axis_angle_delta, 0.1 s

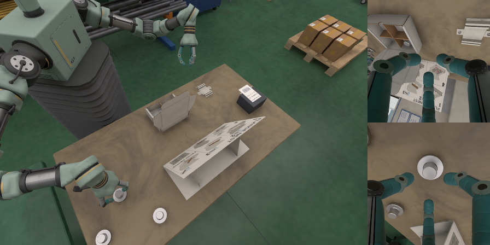R 385 -514 86, 7 -6 -100, 17 98 -5, 52, tips 0 -34 147, 29 17 146, -29 17 147. L 599 180 187, 7 -58 -81, 40 76 -51, 28, tips 0 22 146, 19 -11 146, -19 -11 147. Base. Camera 651 -609 846, -3 52 -85, 99 13 4

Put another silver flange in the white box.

right position: 0.0 -0.1 -0.7; gripper: 4.5; thumb: 0.0 0.5 -0.1; index: -0.5 -0.3 -0.1; middle: 0.6 -0.3 -0.2
left position: 0.0 0.0 0.0; gripper: 2.8; thumb: 0.0 0.0 0.0; index: 0.0 0.0 0.0; middle: 0.0 0.0 0.0
base: 0.0 0.0 0.0
